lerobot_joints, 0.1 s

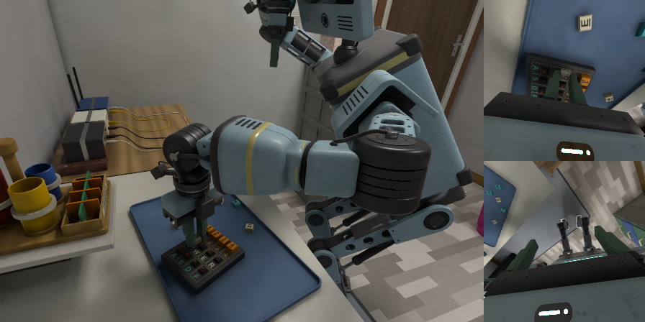R joints 154 2 -65 87 120 -115 98, 362 36 325, 0 0 -100, 0 -100 0, 110. L joints -22 105 54 97 97 -85 -17, 486 499 38, 0 1 -100, -59 -81 -1, 18. Torso joints 268. Base. Camera 341 932 467, 11 -87 -48, -99 -14 2
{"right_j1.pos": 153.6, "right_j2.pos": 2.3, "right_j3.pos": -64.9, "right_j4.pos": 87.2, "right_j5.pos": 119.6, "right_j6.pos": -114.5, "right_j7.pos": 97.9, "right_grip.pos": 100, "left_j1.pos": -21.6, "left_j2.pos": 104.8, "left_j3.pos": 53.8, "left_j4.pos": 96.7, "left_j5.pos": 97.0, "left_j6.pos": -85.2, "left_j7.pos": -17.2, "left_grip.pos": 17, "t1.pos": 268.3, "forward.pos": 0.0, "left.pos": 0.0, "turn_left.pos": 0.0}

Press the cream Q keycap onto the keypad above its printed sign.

{"right_j1.pos": 153.7, "right_j2.pos": 2.3, "right_j3.pos": -64.8, "right_j4.pos": 87.2, "right_j5.pos": 119.7, "right_j6.pos": -114.5, "right_j7.pos": 98.0, "right_grip.pos": 100, "left_j1.pos": -21.2, "left_j2.pos": 104.7, "left_j3.pos": 53.6, "left_j4.pos": 97.0, "left_j5.pos": 97.1, "left_j6.pos": -85.7, "left_j7.pos": -17.0, "left_grip.pos": 9, "t1.pos": 268.2, "forward.pos": -0.1, "left.pos": 0.2, "turn_left.pos": 0.0}
